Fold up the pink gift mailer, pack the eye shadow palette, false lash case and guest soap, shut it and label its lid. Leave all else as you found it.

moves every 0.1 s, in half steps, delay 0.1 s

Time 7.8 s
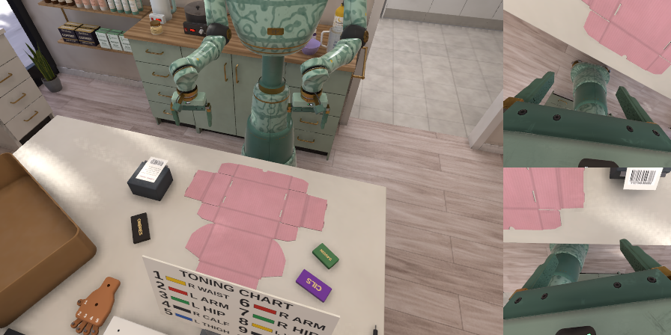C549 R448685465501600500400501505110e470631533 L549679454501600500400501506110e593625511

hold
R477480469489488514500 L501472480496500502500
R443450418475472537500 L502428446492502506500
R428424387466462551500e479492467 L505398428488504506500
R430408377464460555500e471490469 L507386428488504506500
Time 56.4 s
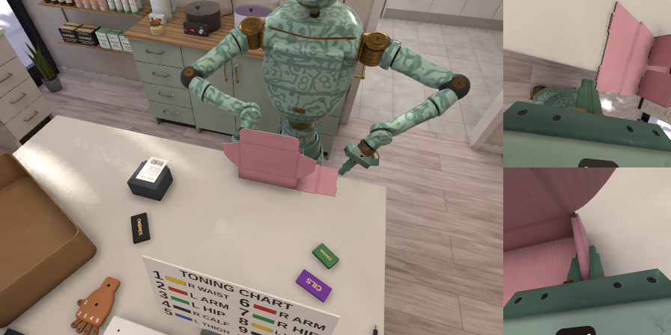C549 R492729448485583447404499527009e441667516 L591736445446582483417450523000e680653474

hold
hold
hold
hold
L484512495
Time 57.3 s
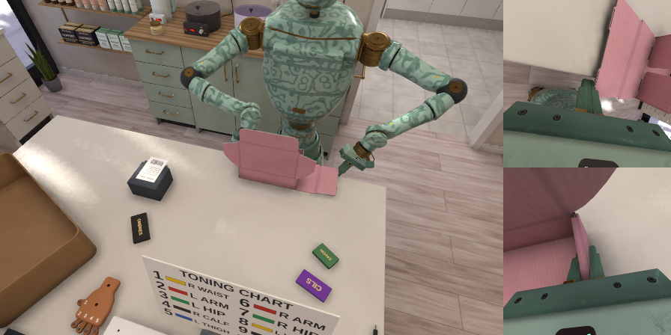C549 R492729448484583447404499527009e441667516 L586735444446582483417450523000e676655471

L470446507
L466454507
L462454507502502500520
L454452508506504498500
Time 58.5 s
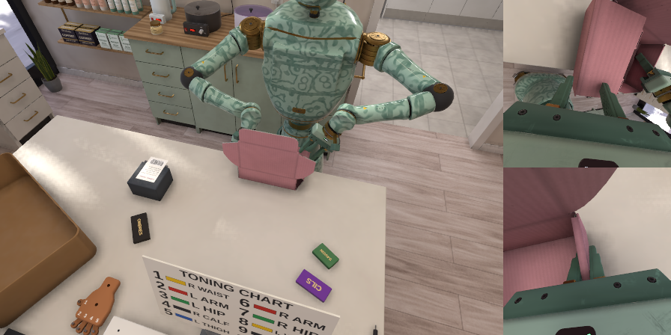C549 R492729448484583447404499528009e441667515 L552714451449586500416450523047e652647451

L484534503491500466486
L500534500488500456500
L502534496486500457506
L495534480483498465500
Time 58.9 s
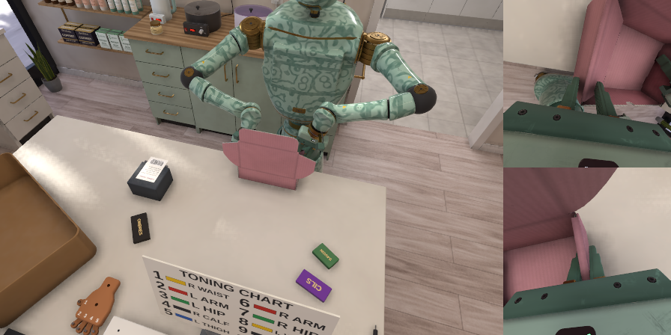C549 R492729448484583447404499528009e441667516 L549720452472596493407474527028e634644445

L487528464479498475512
L484524455477498479500
L484522455479498483500
L484518453484500489500
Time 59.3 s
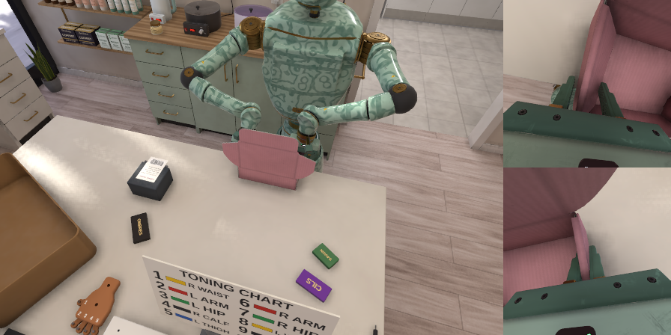C549 R492729448484583447404499528009e441667515 L546726445490597479404496527042e618642443

L486516451490500498500
L488516450492500502500
L490514454492500502482
L497508470
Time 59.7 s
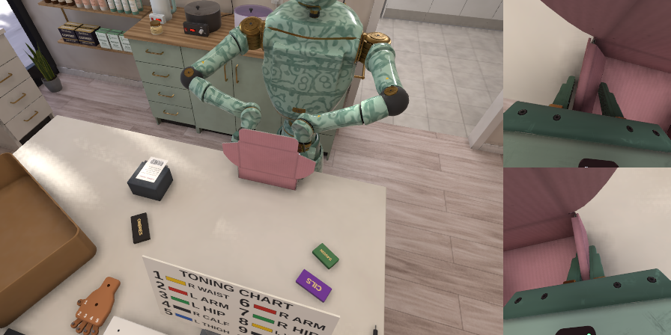C549 R492729448484583447404499528009e441667516 L543729435492596472404500527042e612644443

L507502486498500500476
L514502489
L514504491498498498490
L508504492498498498493
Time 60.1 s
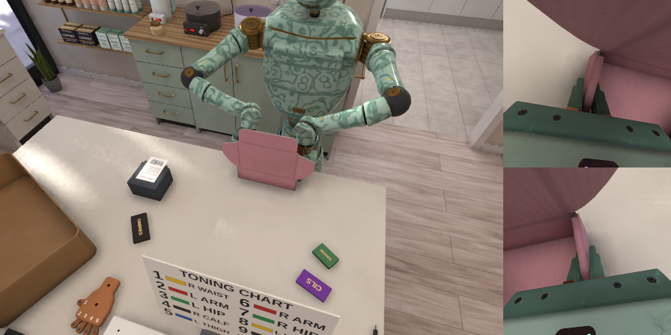C549 R491729448483583447404499528009e441667515 L544729432490595471404499528013e614645443

L508504494500498498493
L504504496500500498495
L504504496500498500495
L504504496500498500500
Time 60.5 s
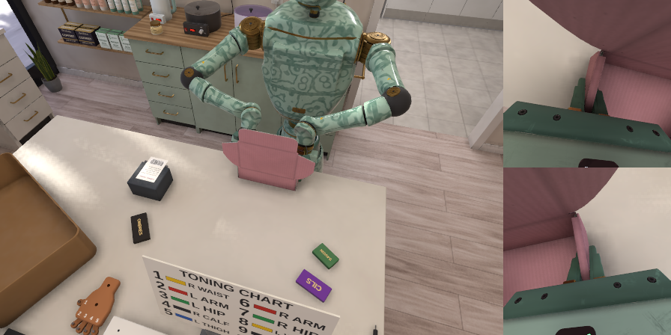C549 R491729448483583447404499528009e441668515 L545729432491595470404500529009e615645443

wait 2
L502504490484498501508
L503504486468498503500
L501506484456498504508
L501506484460498501500
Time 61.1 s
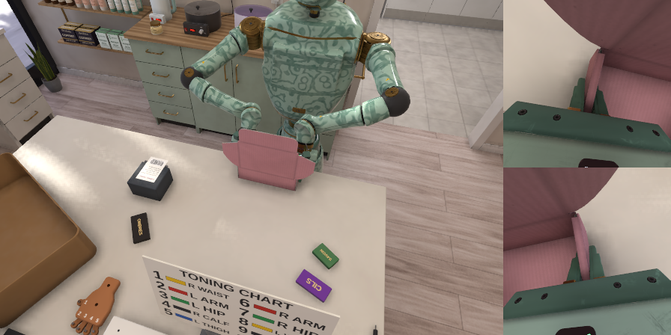C549 R491729448483583447404499528009e441667515 L545729431489590457404502529010e614645443

L502508488474498495508
L504516492482498491508
L504520494488496492500
L504524494492496494508
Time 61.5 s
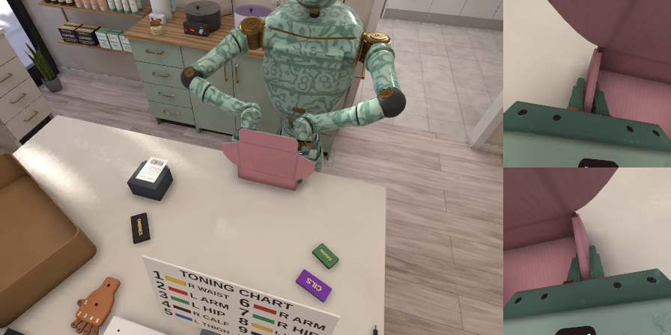C549 R492729448483583447404499528009e441667515 L545729429490583445405507529012e611646444

L504524496
hold
hold
R498506492 L500510490496496506490
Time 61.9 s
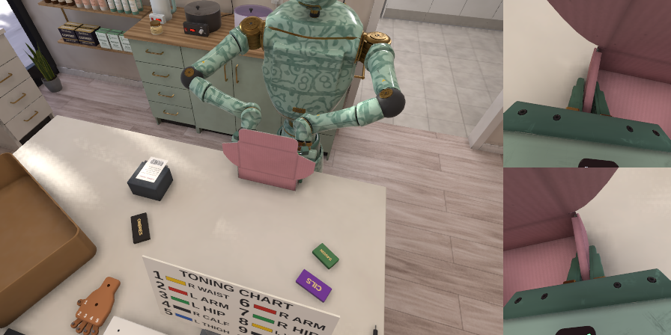C549 R492729448483583447404499528009e441667515 L545729429490583445405508529013e610647444

R497498482 L499500482497496514500e516500499
R489494464 L493498462
R486496453 L490500448496498502495
R486498455 L488502450496498500495
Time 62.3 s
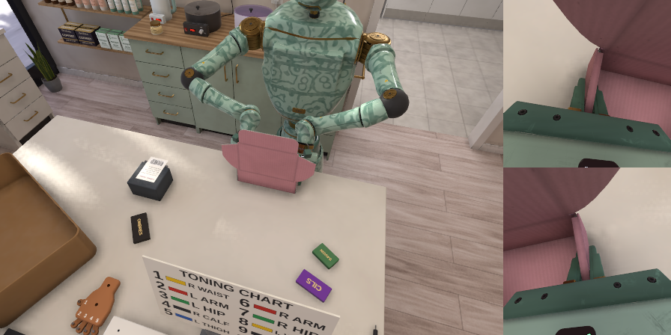C549 R490729443483582446404499528009e442667514 L543729425485583446404501529009e613646443

R487498464498500502531 L492502458496498498531
R493498480 L497502474
hold
hold
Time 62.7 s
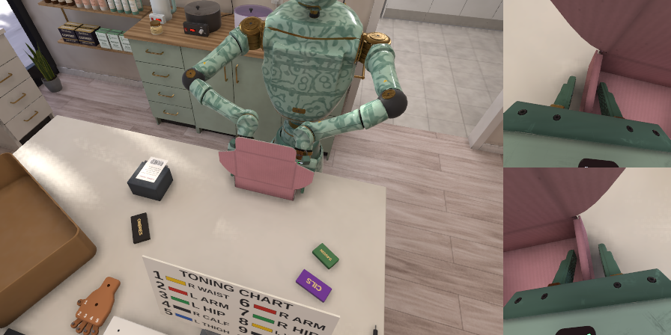C549 R488728436483582445404498528040e443667512 L542728418486583445404502528040e612647443

R502494504500500500508 L502496502498498502508
R505456518e488474504 L505458518
R511412534500500500508e478452507 L511412536498500500508
R516390547e478444507 L514388549
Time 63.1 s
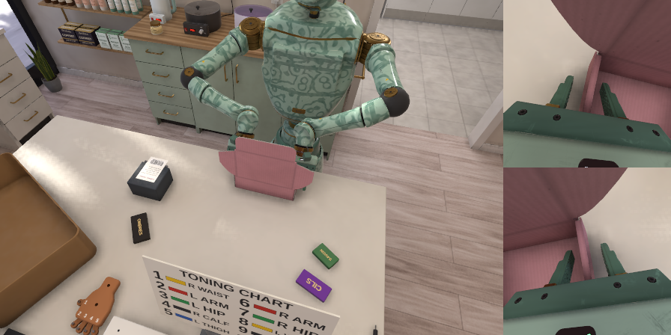C549 R489722438483582445404498528056e442665512 L542722420486582445404502527056e613644443

R514392553502500498513e480444509 L518392547502500500503
R504408568516500495500e477438517 L539410527506498500500
R493430586532502489511e473434529 L566436506508494498503
R482454597539504485500 L588464489510492498500
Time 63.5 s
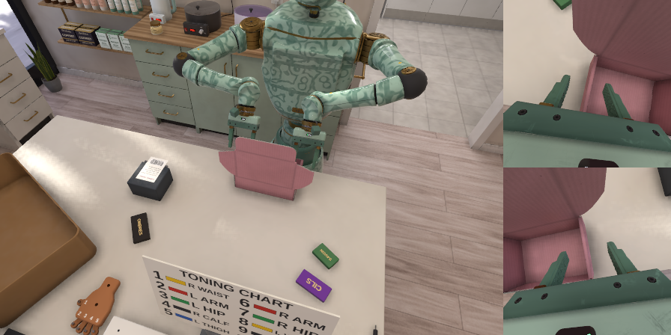C549 R490701452485586451404499527080e437652515 L549702427486583446404501527062e620628444

R479472595534504487500 L601484476510492498503
R486488562522502493500 L607494468510494498500
R495496524510500496500 L609496466510494496503
R500500504 L607496466512492498500
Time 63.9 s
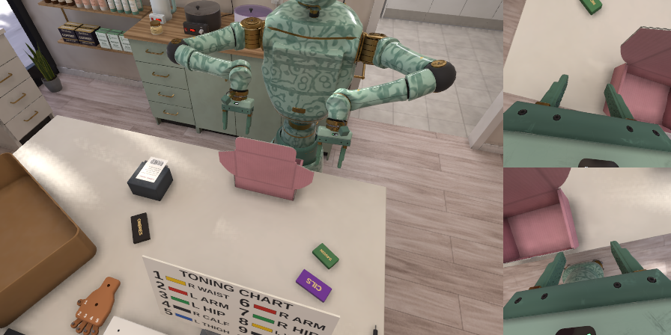C549 R486696467491595469404500529080e431643524 L571698422489587451402500522068e642626449

L607494466512492498503e588506543
L607494466510492498500e582506547
L605494466508492498503
L607496466510492496500
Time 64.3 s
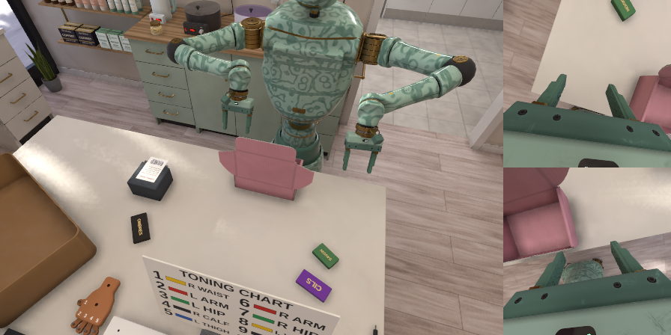C549 R486696467491595470404500529080e431643525 L594697414493590458401499516074e662628458

L605496466510494496503
L605494466510494498500
L603494468510492498503
L597496470508492498500
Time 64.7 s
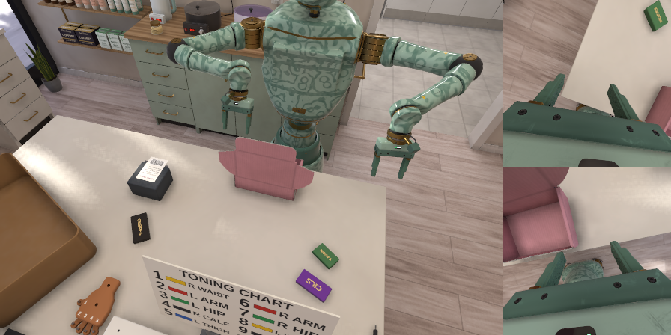C549 R486696467491595470404500529080e431643524 L617696407495594465401499512080e675632469

L585496473506494498500
L551498484504496498500
L518498495
L500498500500500498500
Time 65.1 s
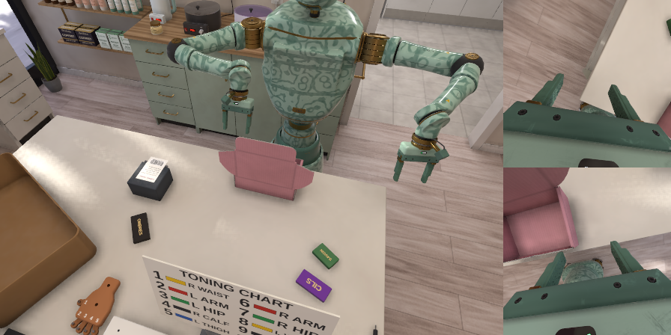C549 R486696467491595470404500529080e431643524 L632695403497595469400499508080e680634474

hold
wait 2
R500500502 L500498502
R500500504 L502498502
hold
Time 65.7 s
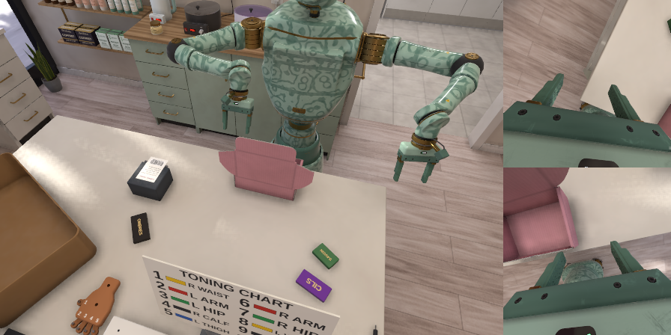C549 R486696467491595470404500529080e431643524 L631695403498595469400500508080e680634474

hold
hold
B501500498
B504501493
B507501487
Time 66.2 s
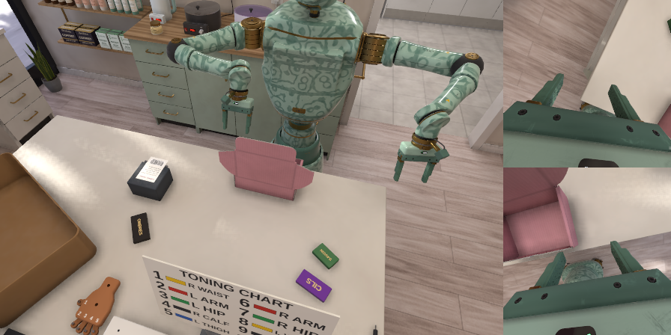C549 R486696468491595470404500529080e431643525 L631695403497595469400500508080e680634474

R500500498 B511501480
B515502473
B518502466
B521502461
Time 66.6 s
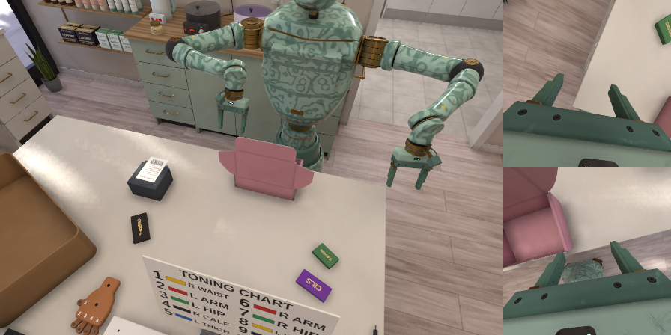C549 R480696468489595471406500535080e429643528 L622695395496595469401500514080e674634463

B524502458
B526502454
B527502452
B528503451
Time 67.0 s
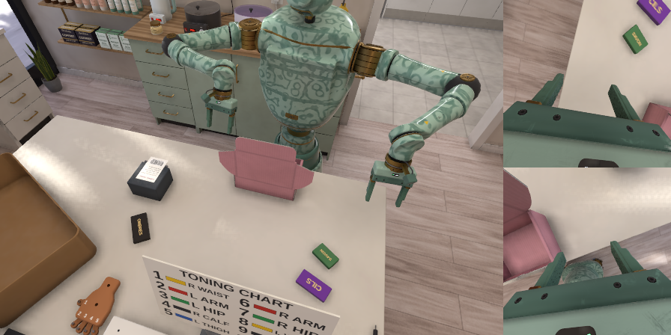C549 R468696469486595472411500546080e424643536 L599695379492595470403500526080e660634440

L500498502 B527503451
B526502452
B526502453
B524502458
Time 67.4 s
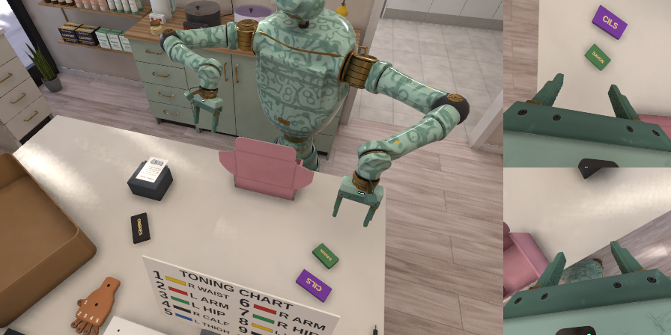C549 R454696473482595475419500559080e420643545 L570695364488595472408500540080e639634416

B521502462
B518502467
B515501473
B512501479
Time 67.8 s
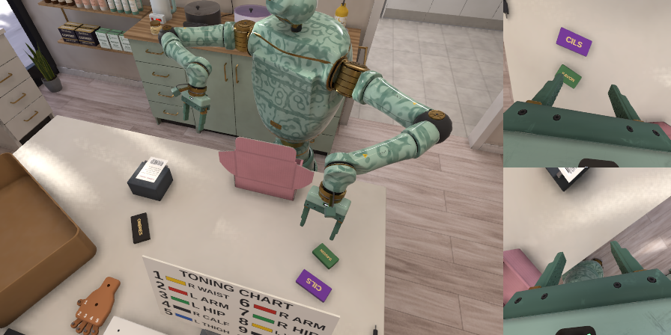C549 R443696477479595477426500568080e418643553 L545695356485595473414500550080e620634400

B508501487
B504500494
hold
hold
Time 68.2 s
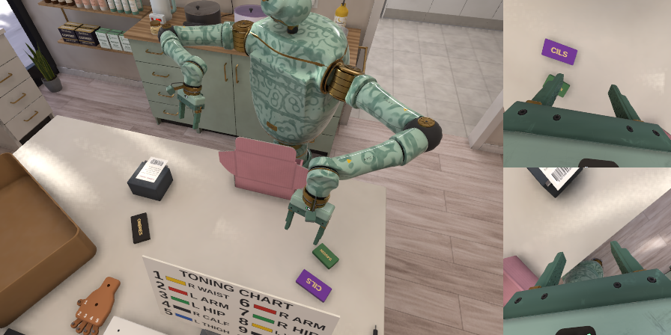C549 R438696479478595478430500571080e417643556 L536695354483595474416500554080e612634394

hold
hold
L520508501502472500500
L540516501506444500497
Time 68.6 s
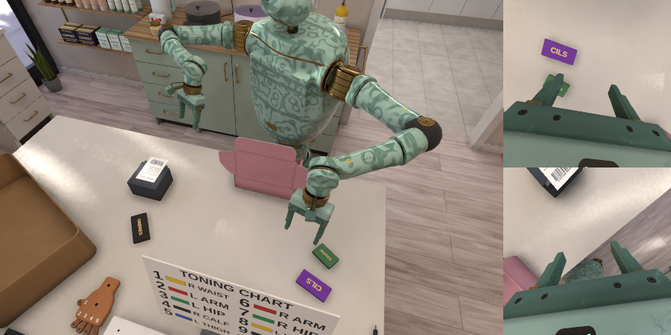C549 R438696479478595478430500571080e417643556 L536695354483595474416500554080e612634394

L546520500506434500500
L546522500506434500500
L546522502506434500500
L546520504508434500500
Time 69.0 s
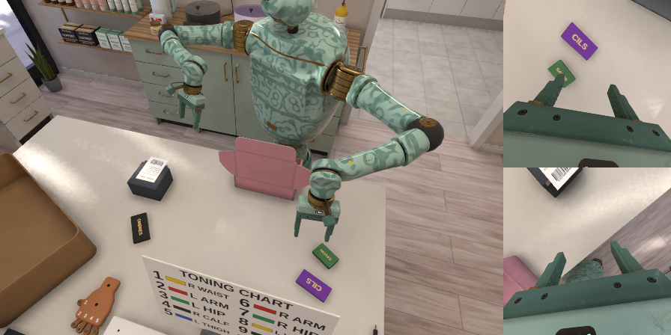C549 R439696479478595478430500571080e417643556 L545699354495596473401498512077e615635395

L546520504508434500500
L546522502506434500497
L546520502506434498500
L542518504506438498500
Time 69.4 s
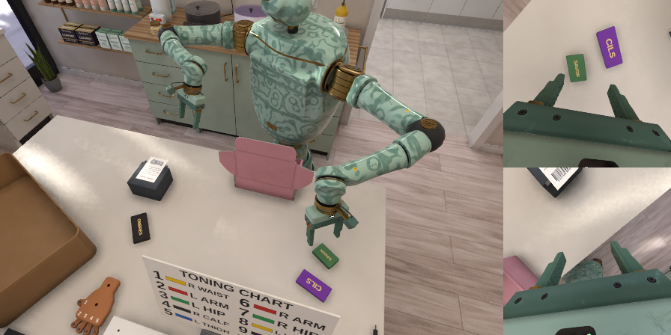C549 R439696479478595478430500571080e417643556 L555704354507597478407498463077e616636395

L526512503504460500500
hold
hold
hold
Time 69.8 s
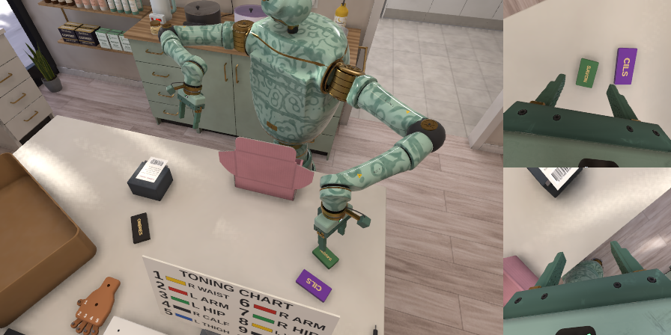C549 R439696479478595478430500571080e417643556 L561707355513598484423500437074e617637396

hold
hold
L500538498
L498576494500502500500
L498596494
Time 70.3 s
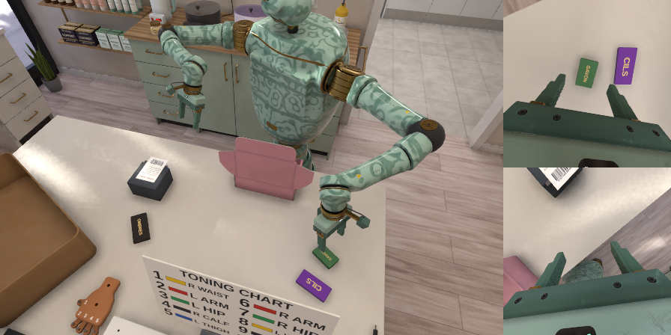C549 R439696480478595478430500571080e417643556 L560710355513598484422500437074e616638395

L498596496500502500500
L500578498
L502554500498502502460
L502528500498502502460
